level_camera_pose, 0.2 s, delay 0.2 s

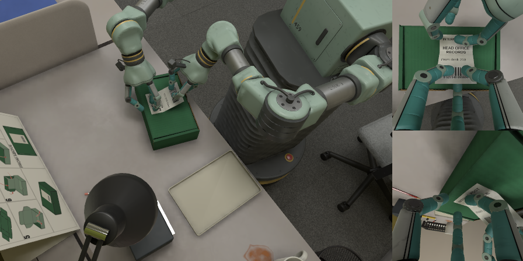R -41 819 482, 29 86 -41, 92 -13 36, 33, tips 0 -26 147, 19 12 145, -22 13 147. L 40 798 526, -46 87 -15, -70 -26 66, 17, tips 0 16 146, 13 -8 146, -16 -9 147. Base. Camera 1660, 12 89 44, 99 -13 0
R490705371529586459592487536033t500500500i500500500m500500500 L510700382454587485430474566017t500500500i500500500m500500500 B500500500

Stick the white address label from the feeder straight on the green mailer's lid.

R490706371528587459592487536050i526503505 L510700382454587485430475566017m501501499
